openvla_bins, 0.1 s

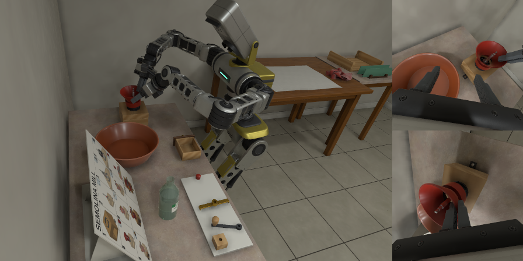R -287 -208 1425, -37 90 23, 52 0 85, 5. L -247 -148 1227, -71 35 61, 43 -47 77, 75. Base. Camera 856, 12 -81 -57

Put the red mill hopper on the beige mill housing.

127 130 128 128 128 128 0 128 128 128 128 128 128 173 128 128 128
